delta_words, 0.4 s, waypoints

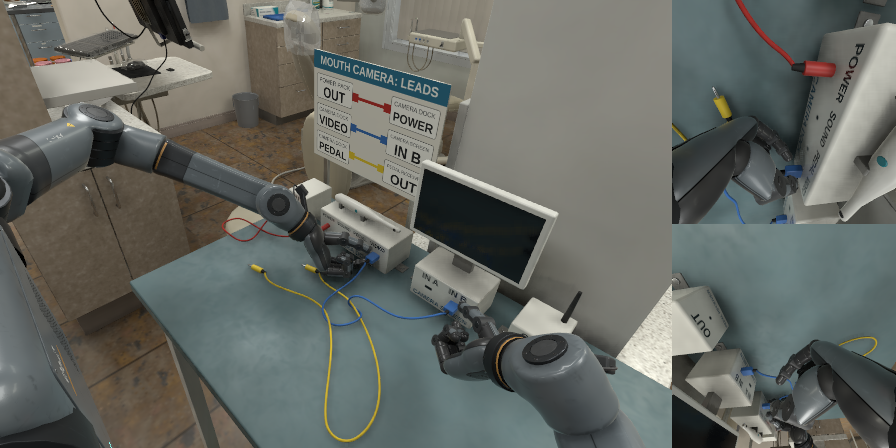R 206 466 400, -6 11 99, -31 94 -13, 10, tips 16 28 123, 25 66 125, 6 44 75, -13 40 66. L 76 543 633, 99 11 -6, 11 -99 12, 10, tips 17 -27 124, 25 -65 125, 6 -43 75, -13 -40 66. Base. Camera 586, 2 59 81, 100 -3 0

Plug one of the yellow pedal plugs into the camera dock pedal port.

R right 0t500500500i500500500m500500500r500500500 L left 54 up 45 near 8 tipaway 0 close 1t500500500i500500500m500500499r500500500 B500500500
